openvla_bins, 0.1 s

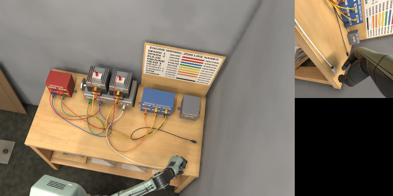R 202 416 1703, 55 44 71, 19 -89 41, 9, tips 19 36 149, 21 76 150, 8 52 89, -13 48 79. Base. Camera 1746, 6 -44 -90

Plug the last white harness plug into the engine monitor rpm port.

128 128 128 128 128 128 19 128 128 128 128 128 128 128 128 128 128 128 128 128 128 128
